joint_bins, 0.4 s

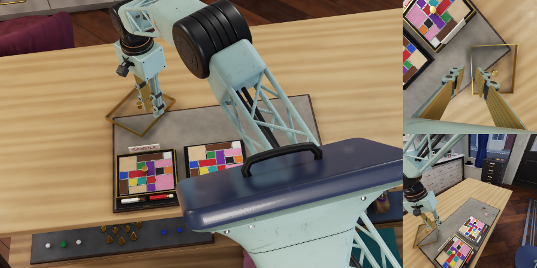R joints -28 60 66 1 59 78, 877 460 894, -9 -2 -100, 77 64 -8, 33. Torso joints 155. Base. Camera -291 300 2301, 60 1 -80, -9 -99 -8

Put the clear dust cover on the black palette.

127 156 65 130 167 98 47 128 128 128 128
